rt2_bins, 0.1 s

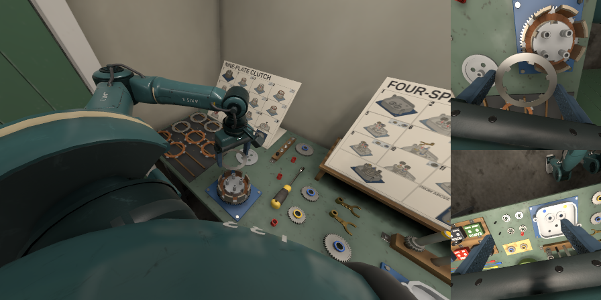R 190 -453 352, 0 0 -100, 0 100 0, 110. L 353 275 108, 0 0 -100, -96 28 0, 96. Base. Head 44 46. Camera 87 56 503, 50 48 -72, 69 -72 0

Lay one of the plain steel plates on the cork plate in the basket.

0 128 128 128 128 128 128 0 117 117 126 128 129 144 50 128 128 128 128 128
